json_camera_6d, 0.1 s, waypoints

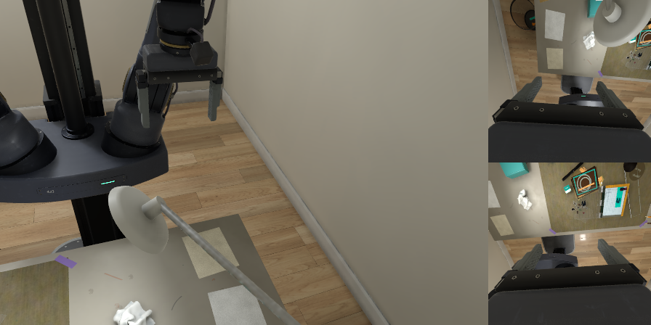R -495 -29 538, -8 79 61, -93 16 -32, 110. L -112 -82 660, -11 81 58, -92 14 -37, 108. Camera 786, 7 -79 -61
{"right": {"position": [-0.495, -0.029, 0.538], "rotation": [0.352, 0.590, -0.727, -0.933, 0.158, -0.323], "gripper": 0.110}, "left": {"position": [-0.112, -0.082, 0.660], "rotation": [0.377, 0.571, -0.730, -0.920, 0.139, -0.366], "gripper": 0.108}}

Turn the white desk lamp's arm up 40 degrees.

{"right": {"position": [-0.495, -0.028, 0.538], "rotation": [0.352, 0.589, -0.727, -0.933, 0.159, -0.323], "gripper": 0.110}, "left": {"position": [-0.085, -0.037, 0.625], "rotation": [0.519, 0.470, -0.714, -0.815, 0.018, -0.580], "gripper": 0.046}}
